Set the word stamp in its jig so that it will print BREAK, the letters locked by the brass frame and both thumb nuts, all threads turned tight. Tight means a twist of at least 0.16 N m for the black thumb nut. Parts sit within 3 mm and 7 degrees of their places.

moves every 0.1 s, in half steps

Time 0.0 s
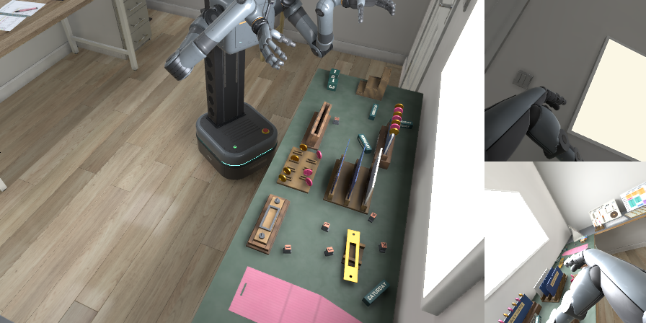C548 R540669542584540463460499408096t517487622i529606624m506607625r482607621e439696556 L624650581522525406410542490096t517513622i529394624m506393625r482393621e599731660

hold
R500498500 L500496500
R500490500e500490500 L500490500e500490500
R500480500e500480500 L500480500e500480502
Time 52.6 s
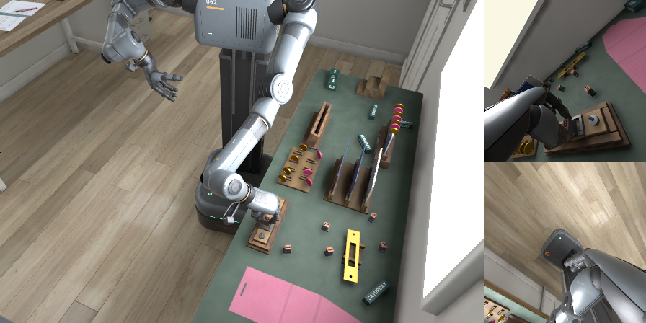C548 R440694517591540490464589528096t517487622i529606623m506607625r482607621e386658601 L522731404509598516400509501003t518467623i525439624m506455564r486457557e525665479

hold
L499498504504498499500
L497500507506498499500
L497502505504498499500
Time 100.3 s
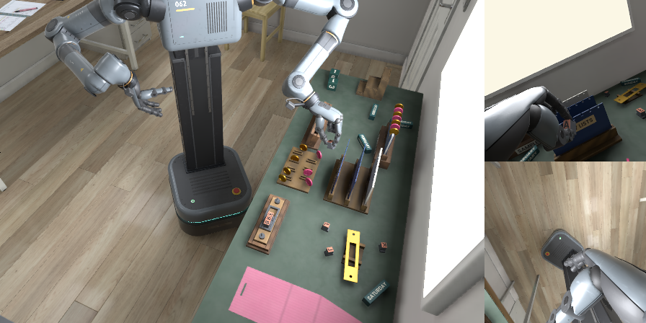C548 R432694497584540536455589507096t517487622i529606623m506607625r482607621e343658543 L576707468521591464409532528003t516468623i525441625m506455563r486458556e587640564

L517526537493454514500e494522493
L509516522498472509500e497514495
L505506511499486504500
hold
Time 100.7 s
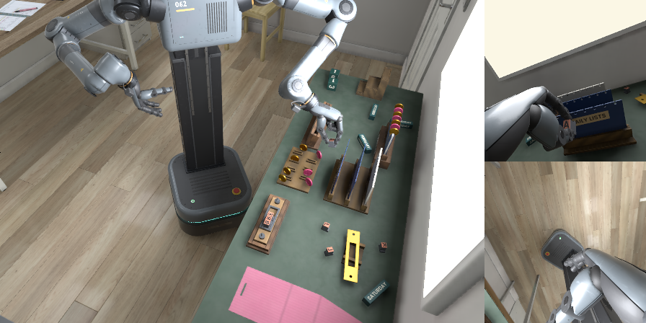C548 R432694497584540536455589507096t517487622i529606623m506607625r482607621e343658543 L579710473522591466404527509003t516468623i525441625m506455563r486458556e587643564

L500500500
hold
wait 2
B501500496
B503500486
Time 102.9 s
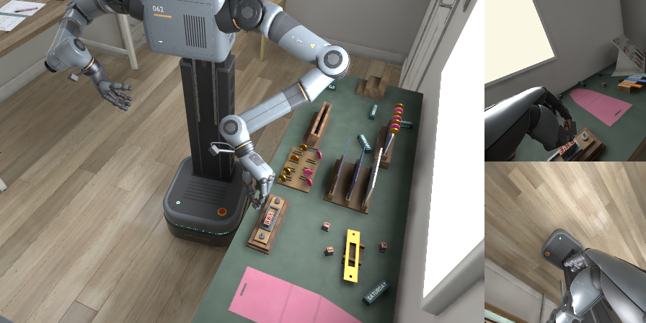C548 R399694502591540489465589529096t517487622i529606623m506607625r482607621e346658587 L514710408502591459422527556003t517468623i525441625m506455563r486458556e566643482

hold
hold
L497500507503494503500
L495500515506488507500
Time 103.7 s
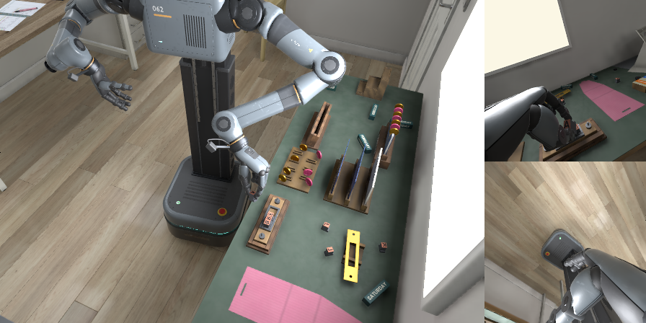C548 R399694502591540489465589529096t517487622i529606623m506607625r482607621e345658587 L511711415501592460409518538003t517468623i525441625m506455563r486458556e564648482

L498504509501492504500t503484495i499516494
hold
hold
B501500501
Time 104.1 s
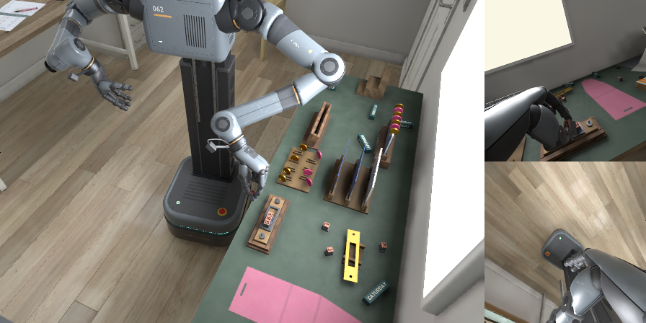C548 R399694502591540489465589529096t517487622i529606623m506607625r482607621e345658587 L511711416502592461408517536003t517468623i525440625m506455563r486458556e564650482

B508500511
L500500500 B520501529
L501504496 B531501547
R501502487 L504508491 B535502552
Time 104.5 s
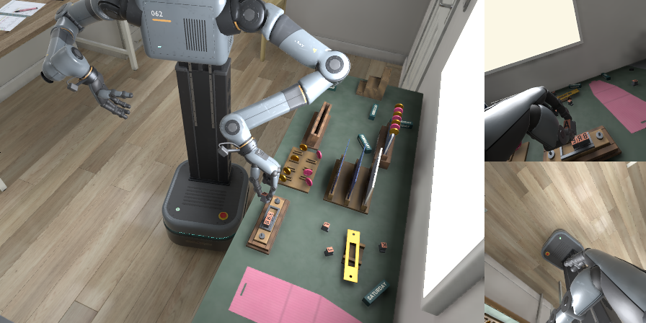C548 R403693487592540498462589525096t517487622i529606623m506607625r482607621e342658570 L522711413506592461405517527003t517468623i525440625m506455563r486458556e568649483

B532501546
B522501531
L498492509 B509500511
hold
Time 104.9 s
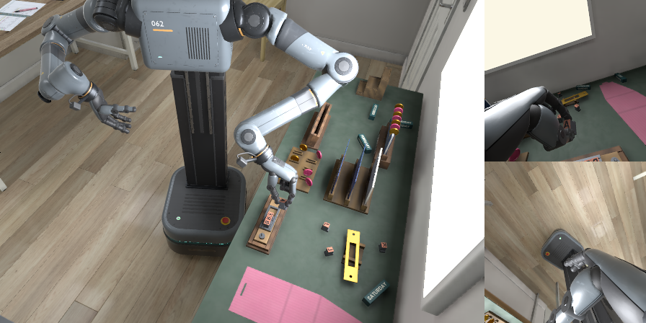C548 R407694474592540506460589522096t517487622i529606623m506607625r482607621e339658548 L533712409508592462403517520003t517468623i525440625m506455563r486458556e573649485

L495494507
hold
hold
hold
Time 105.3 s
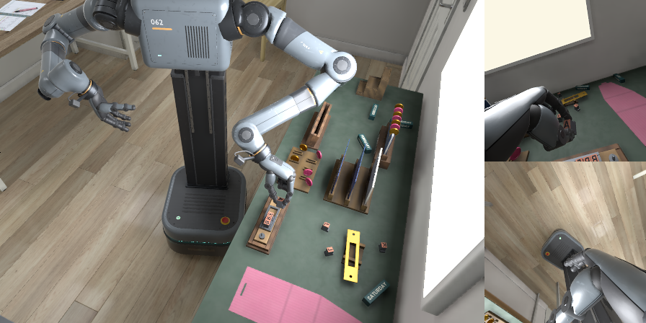C548 R407694475592540505460589522096t517487622i529606623m506607625r482607621e339658549 L532711409508592462404517520003t517468623i525440625m506455563r486458556e572650484

hold
hold
hold
L500500500
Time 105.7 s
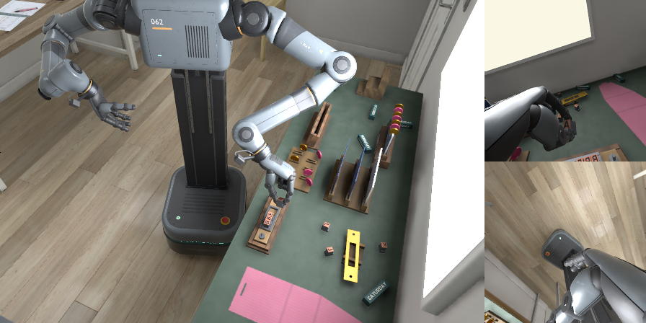C548 R407693476592540505460589522096t517487622i529606623m506607625r482607621e339658549 L532711410508592461404517520003t517468623i525440625m506455563r486458556e572650484

hold
L508500500505494503500
L517498504508488506500
L530498505510480510500
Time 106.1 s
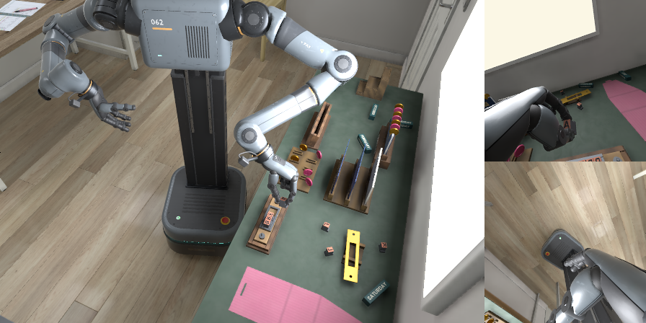C548 R407694475592540505460589522096t517487622i529606623m506607625r482607621e339658549 L534711411507594466402513514003t517468623i525440625m506455563r486458556e573649485

L537500508513476511500
L530502507510480510500
L519504504508486506500
L509502502
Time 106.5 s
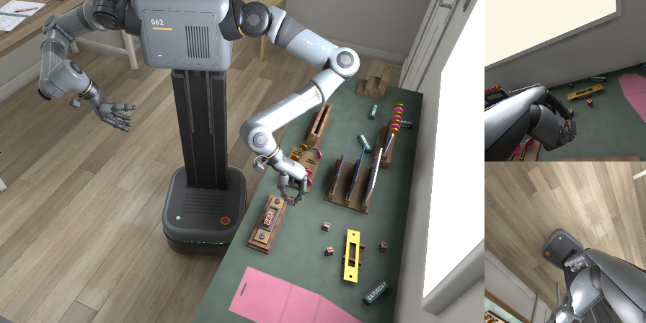C548 R407693475592540505460589522096t517487622i529606623m506607625r482607621e339658549 L540712412506596473400506501003t517468623i525440625m506455563r486458556e574647486

hold
L498500500500500500500
Lt502484495
hold
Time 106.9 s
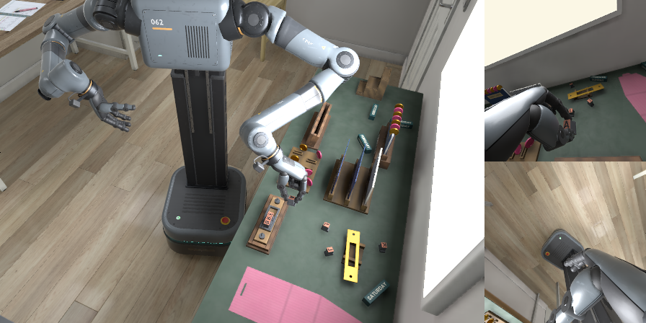C548 R407694475592540505460589522096t517487622i529606623m506607625r482607621e339658549 L540712412506596473400506501003t516468623i525441625m506455563r486458556e574648486

hold
B496500493
B485500478
B473501460
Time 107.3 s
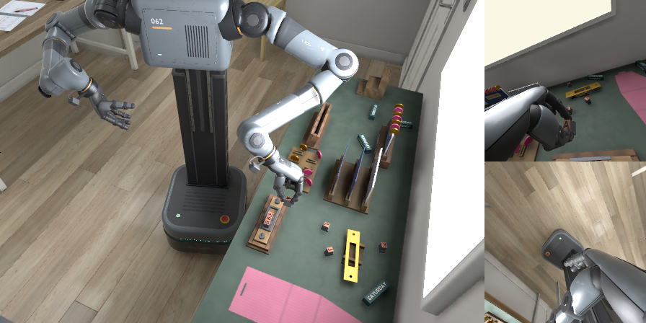C548 R405694480592540502461589524096t517487622i529606623m506607625r482607621e339658555 L536713412504596473400506505003t516468623i525441625m506455563r486458556e573648486

R498498511 L498494509 B466502449
L496492509 B466502449
B473501462
L503504493 B485500482
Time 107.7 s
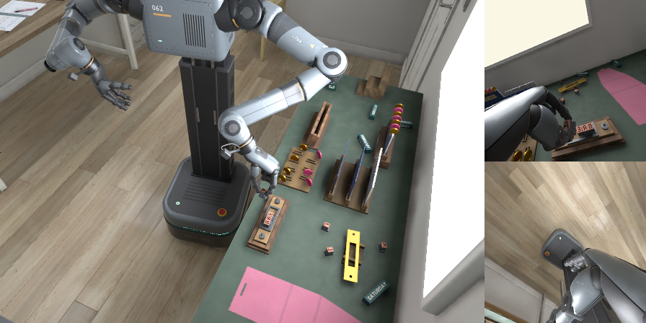C548 R399693504591539488465589528096t517487622i529606623m506607625r482607621e345658586 L518711418501596472402507519003t516468623i525441625m506455563r486458556e565648483

L506508490
hold
hold
Lt505485496
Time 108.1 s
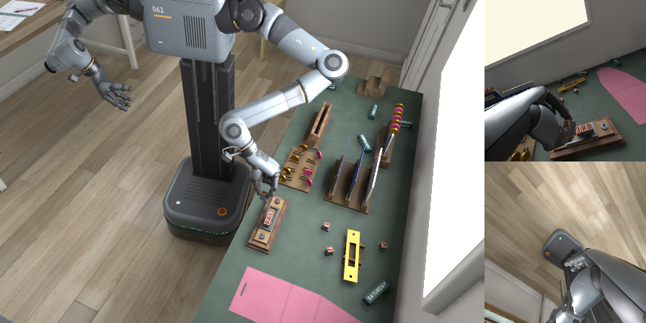C548 R399694501591540489465589529096t517487622i529606623m506607625r482607621e345658587 L520712416501596473402506519003t516468623i525441625m506455563r486458556e566648484

hold
hold
R502500498
hold
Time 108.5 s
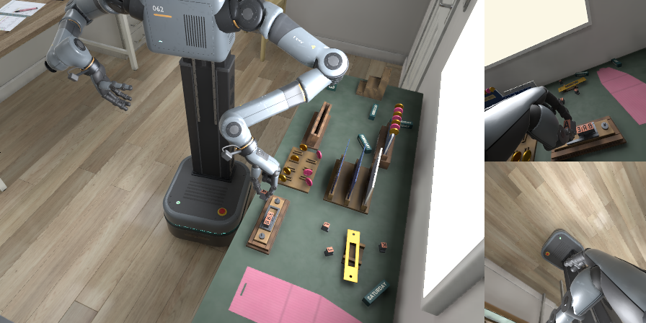C548 R400694502591540489465589529096t517487622i529606623m506607625r482607621e345658587 L520712417501596473402506519003t517468624i525441625m506455563r486458556e566647484

hold
L504498509502498502500
L512496518502494502500
L521498530502490502500
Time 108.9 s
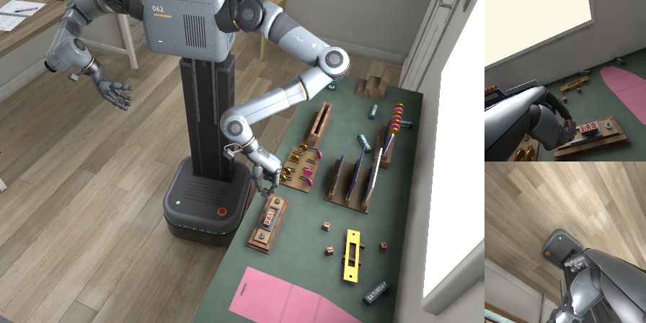C548 R399694502591540489465589529096t517487622i529606623m506607625r482607621e345658587 L521711419501596474401505516003t517468624i525441625m506455563r486458556e567647485

L527500537504486501500
L524502531505488503500
L515502521505492503500
L507502511
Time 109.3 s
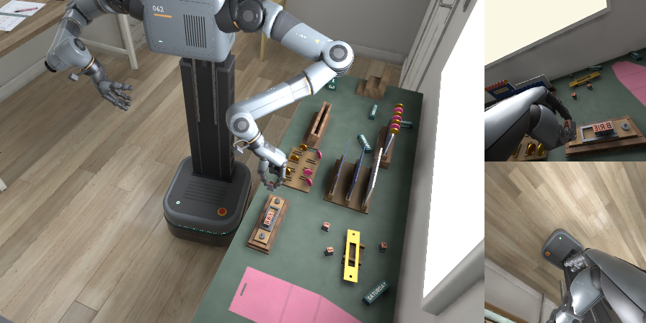C548 R399693502591540489465589529096t517487622i529606623m506607625r482607621e345658587 L526712426501597477400503508003t517468624i525441625m506455563r486458556e570644489

L500500502502500500500
hold
hold
B501500500
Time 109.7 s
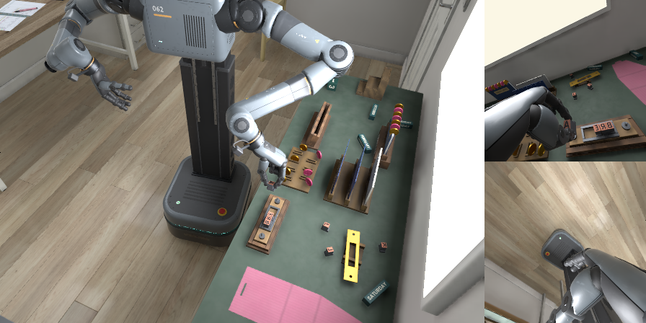C548 R399694502591540489465589529096t517487622i529606623m506607625r482607621e345658587 L526712426501597477400503509003t517468624i525441625m506455563r486458556e570644489

B510500500
B524500501
B536500501
B539500502
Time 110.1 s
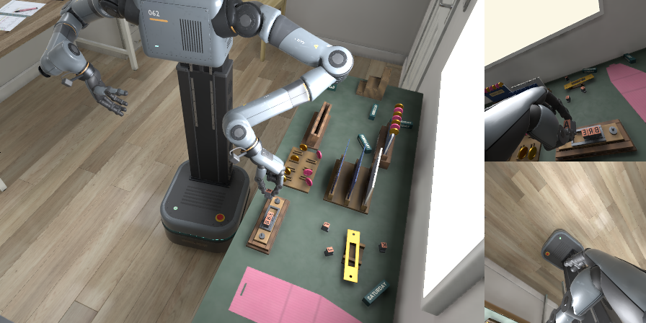C548 R397693492591540489465589528096t517487622i529606623m506607625r482607621e343658578 L523712415501597477400503509003t517468624i525441625m506455563r486458556e568644480

B531500502
B515500502
hold
hold
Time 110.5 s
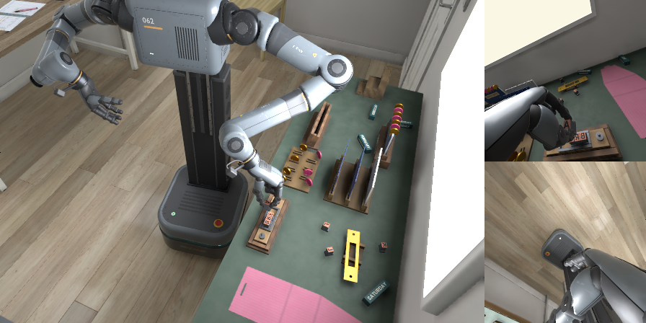C548 R396694485591540490464589529096t517487622i529606623m506607625r482607621e341658569 L522712409501597478400503508003t517468624i525441625m506455563r486458556e566644472

hold
hold
hold
hold
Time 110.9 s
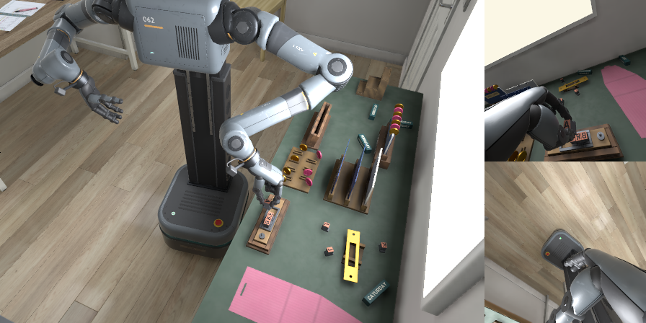C548 R395694484591540489465589529096t517487622i529606623m506607625r482607621e341658570 L522712408501597478400503508003t517468624i525441625m506455563r486458556e566644472

hold
hold
hold
L488500511500502498500
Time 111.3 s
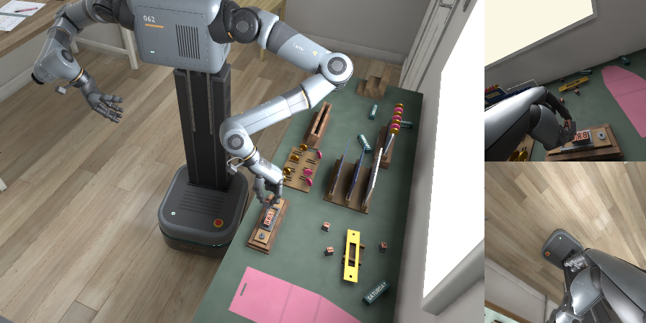C548 R396693485591540489465589528096t517487622i529606623m506607625r482607621e341658570 L522712409501597477400503509003t517468624i525441625m506455563r486458556e566644472

L479498525500504498500
L477500532502504500500
L480504531506504501500
L488504519t503484495
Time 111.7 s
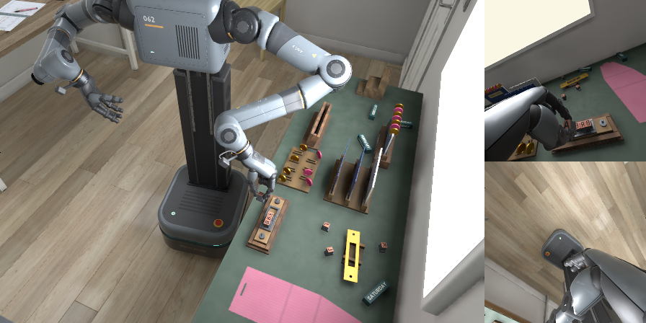C548 R396693485591540489465589528096t517487622i529606623m506607625r482607621e341658570 L517712416501598479401503512003t517468624i525441625m506455563r486458556e566646472

L495502505502500502500
hold
hold
B501500502
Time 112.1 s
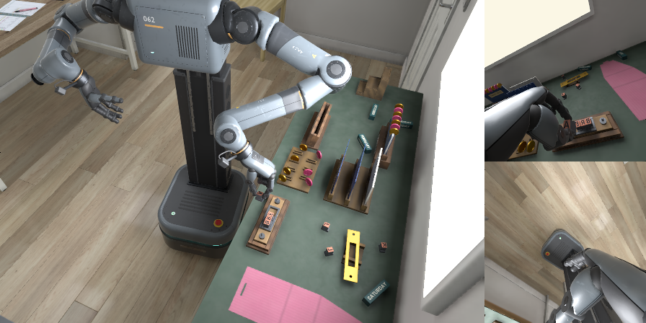C548 R396694485591540489465589529096t517487622i529606623m506607625r482607621e341658570 L516712416500598480401503512003t516468623i525441625m506455563r486458556e566646472

B508500511
B520500529
L501502496 B530501546
R501502487 B535502555
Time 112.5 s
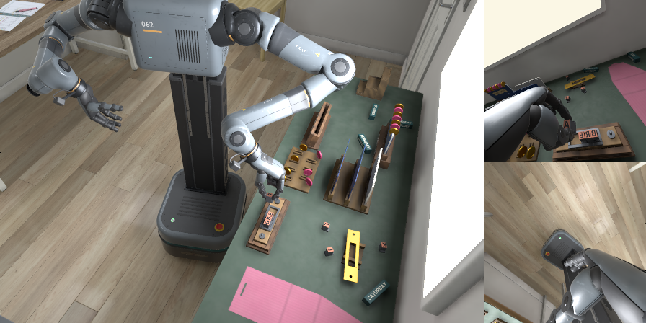C548 R399693471592540498462589525096t517487622i529606623m506607625r482607621e338658554 L526712413502598480400503502003t516468623i525441625m506455563r486458556e569646473

B532502549
B522501532
B509500511
hold
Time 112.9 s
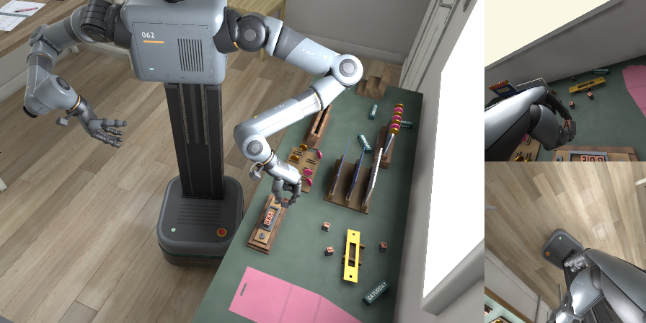C548 R404694457592540506460589522096t517487622i529606623m506607625r482607621e335658531 L535713411504598481400502494003t516468623i525441625m506455563r486458556e573646476

L495494507
hold
R501502494
hold
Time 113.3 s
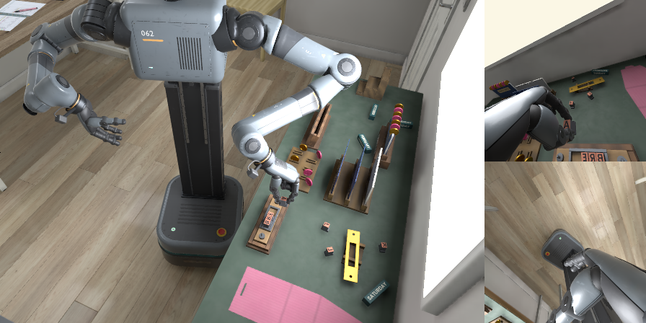C548 R403694458592540505460589522096t517487622i529606623m506607625r482607621e335658533 L534712411504598480400503494003t516468623i525441625m506455563r486458556e572646475

hold
hold
L510496506498496498500
L520496508496492499500
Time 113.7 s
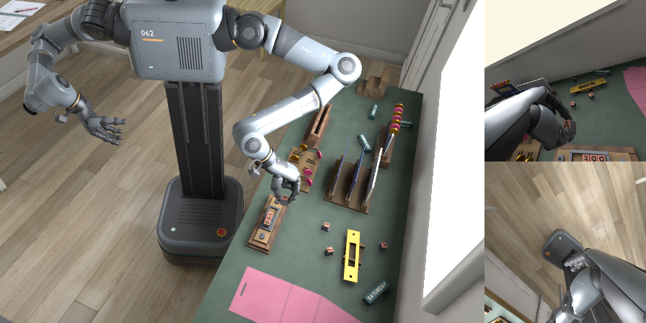C548 R403694459592540505460589522096t517487622i529606623m506607625r482607621e335658532 L535712412505598479400503492003t516468623i525441625m506455563r486458556e573646476

L526500506500490502500
L524502507503492503500
L515502505502496502500
hold
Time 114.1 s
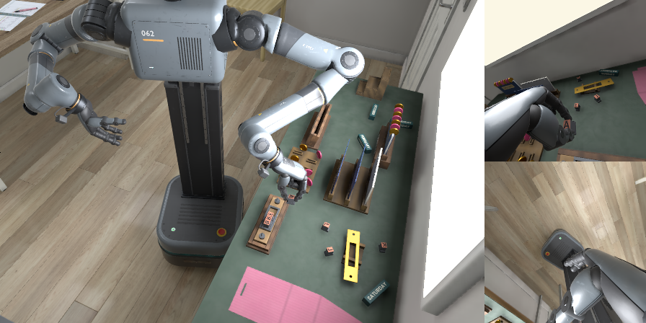C548 R403694459592540505460589522096t517487622i529606623m506607625r482607621e335658532 L540712413504598480401502488003t516468623i525441625m506455563r486458556e574643478

hold
hold
B499500498
B492500488
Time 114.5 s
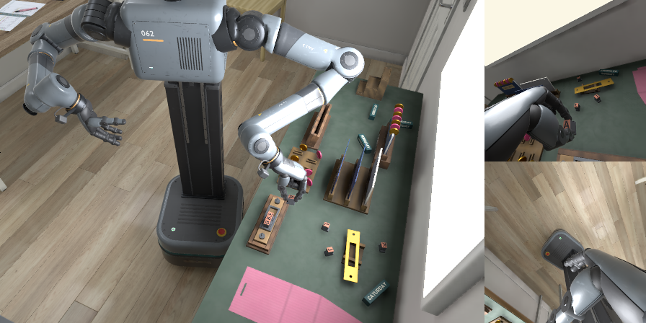C548 R403694459592540505460589522096t517487622i529606623m506607625r482607621e335658533 L539712413504598481401502488003t516468623i525441625m506455563r486458556e574643478

B480501471
L497496505 B469501454
B465502447
R498498511 B468502452
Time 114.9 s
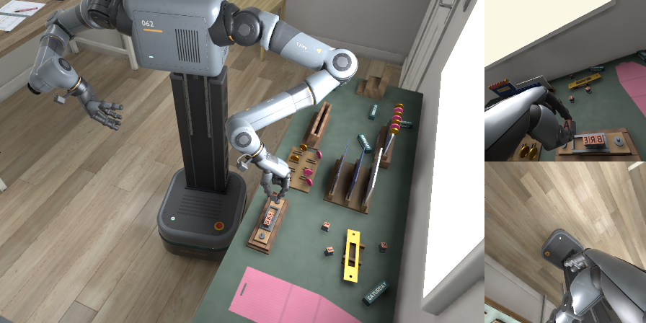C548 R396693480592540492464589527096t517487622i529606623m506607625r482607621e338658557 L525711416502598480400502501003t516468623i525441625m506455563r486458556e570643476

R500500500 B477501467
hold
R503502487 L504506491
R501502487 L502506491
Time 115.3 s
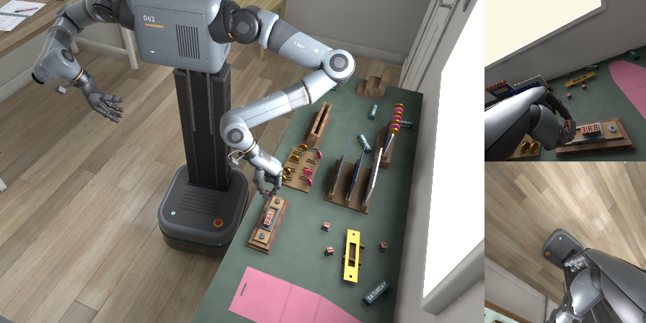C548 R396694485591540489465589529096t517487622i529606623m506607625r482607621e341658571 L522712417501598480400502505003t516468623i525441625m506455563r486458556e567643475

hold
hold
hold
hold
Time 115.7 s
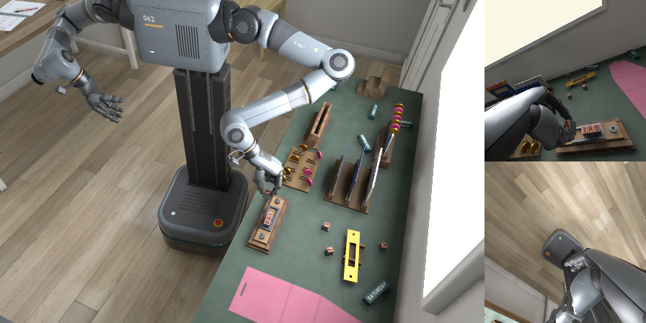C548 R396694486591540489465589528096t517487622i529606623m506607625r482607621e341658569 L522712417501598480400502505003t516468623i525441625m506455563r486458556e568643475

hold
hold
hold
L490496509498502498500
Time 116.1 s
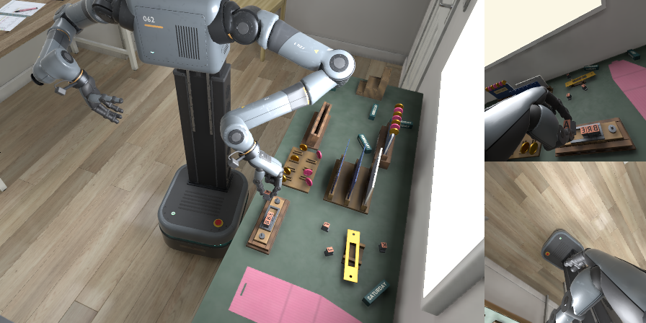C548 R396694485591540489465589529096t517487622i529606623m506607625r482607621e341658570 L522712417501598480400502505003t516468623i525441625m506455563r486458556e568643475

L478496513498506498500
L475500514500506500500
L478504513504506499500
L487502507
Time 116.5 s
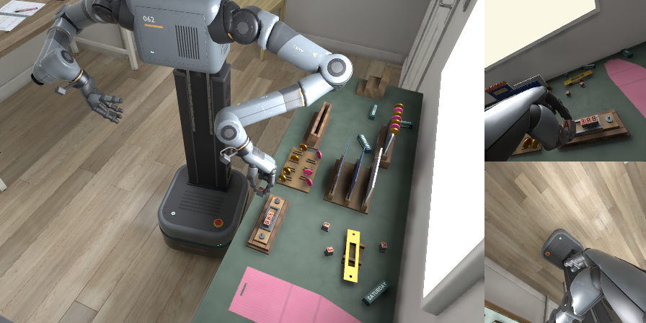C548 R396694485591540489465589529096t517487622i529606623m506607625r482607621e341658570 L517712420501598481401503510003t516468623i525441625m506455563r486458556e566646474

hold
L500500500500500502500
L500500500
hold
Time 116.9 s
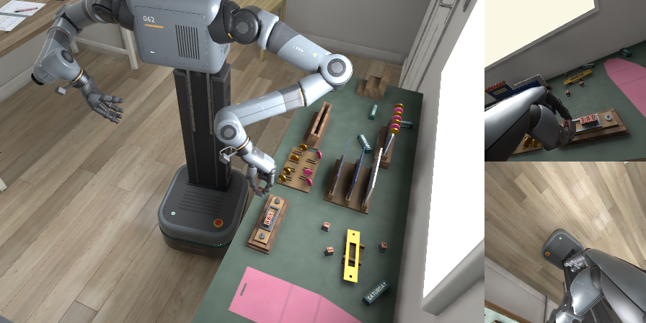C548 R396694485591540489465589529096t517487622i529606623m506607625r482607621e341658570 L517712420500598481401502510003t516468623i525441625m506455563r486458556e566646474

B501500502
B508500511
B519500528
L501502496 B530501545
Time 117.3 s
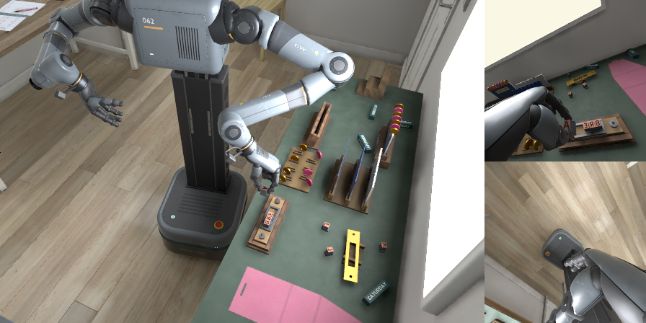C548 R397693478592540494463589526096t517487622i529606623m506607625r482607621e339658562 L522711419501598480400502504003t516468623i525441625m506455563r486458556e568646475

B535502551
B532501545
R502500500 B523501529
B510500512
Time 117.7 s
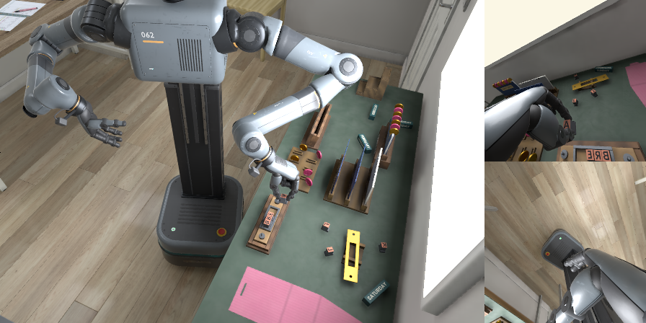C548 R404694456592540506460589522096t517487622i529606623m506607625r482607621e335658532 L535713414503598482400502492003t516468623i525441625m506455563r486458556e573646478

L496494511
hold
hold
hold
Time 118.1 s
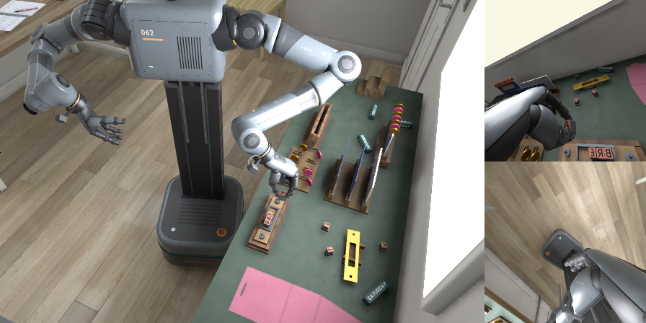C548 R403694459592540505460589522096t517487622i529606623m506607625r482607621e335658532 L533712416503598481400502492003t516468623i525441625m506455563r486458556e573646478

hold
hold
hold
hold
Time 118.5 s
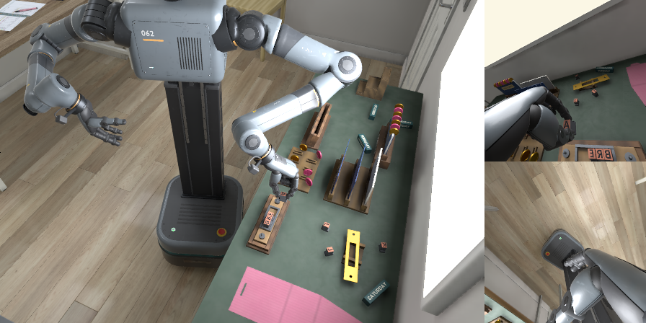C548 R403694458592540505460589522096t517487622i529606623m506607625r482607621e335658532 L534712416503598481400502492003t516468623i525441625m506455563r486458556e573646478

hold
L512500497498496498500
L522498497498494498500
L526500498500492500500
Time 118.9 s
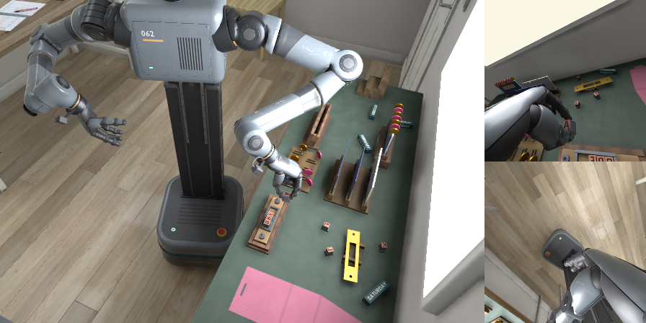C548 R403694458592540505460589522096t517487622i529606623m506607625r482607621e335658532 L537712415505598480401503489003t516468623i525441625m506455563r486458556e574645479

L525502500502492502500
L514502499
L504500499
L500500500
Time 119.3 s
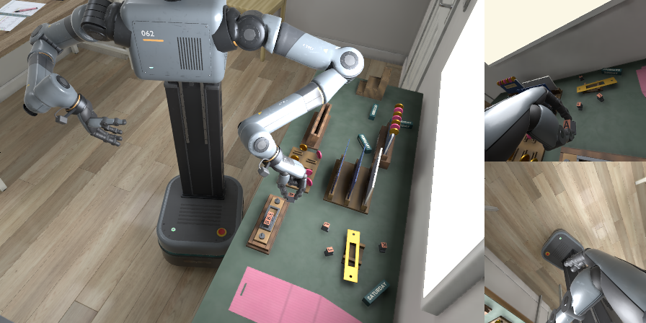C548 R403694458592540505460589522096t517487622i529606623m506607625r482607621e335658532 L540712415505598481401502486003t516468623i525441625m506455563r486458556e574643480

hold
B499500498
B492500488
B480501471
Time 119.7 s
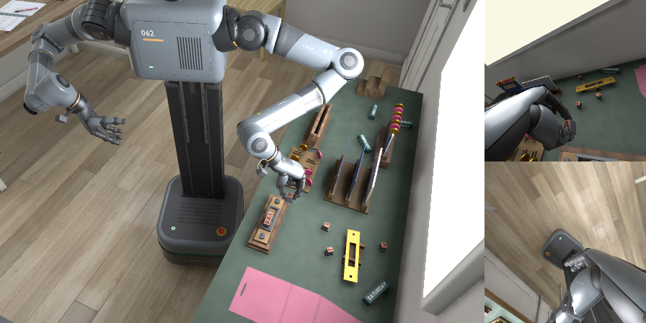C548 R402694461592540504460589523096t517487622i529606623m506607625r482607621e335658534 L538713415504598482401502488003t516468623i525441625m506455563r486458556e574643480

L497498505 B470501455
L496494509 B465502449
R498498509 Lt505484495 B468501455
B477501470
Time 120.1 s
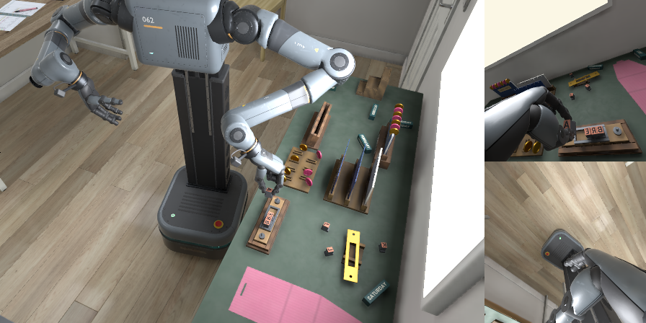C548 R395693485591540490464589528096t517487622i529606623m506607625r482607621e340658565 L522711419502598480400502503003t517468624i525440625m506455563r486458556e568644476

B491500490
R503502487 L504506489
hold
hold
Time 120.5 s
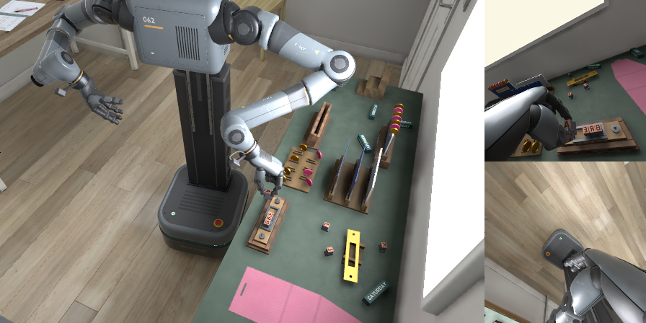C548 R396694484591540490464589529096t517487622i529606623m506607625r482607621e341658569 L523713418501598481400502503003t518468624i525440625m506455563r486458556e568643476

hold
hold
hold
hold
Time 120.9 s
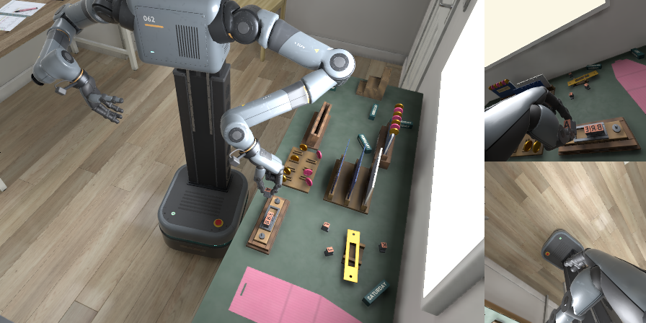C548 R396694485591540490464589528096t517487622i529606623m506607625r482607621e341658569 L523712419501598481400502503003t518468624i525440625m506455563r486458556e568643476

hold
hold
L489496507498504498500
L478496511496506499500
